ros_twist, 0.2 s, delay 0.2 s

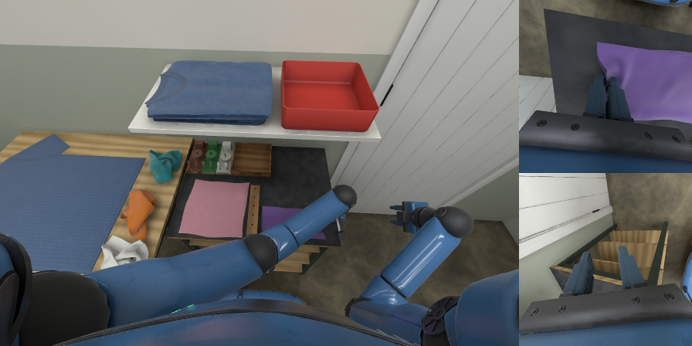R 434 -460 111, 48 0 -88, -88 0 -48, 38. L 426 -218 15, 1 8 -100, 4 100 8, 9. Head 3 54. Camera 102 3 795, 58 3 -81, 5 -100 0

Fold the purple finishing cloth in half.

right_twist: {linear: {x: 0.000, y: 0.000, z: 0.000}, angular: {x: 0.00, y: 0.00, z: 0.00}}
right_gripper: {position: 0.038}
left_twist: {linear: {x: -0.002, y: 0.001, z: -0.002}, angular: {x: -0.03, y: -0.01, z: 0.00}}
left_gripper: {position: 0.005}
head: {pan: 0.00, tilt: 0.00}
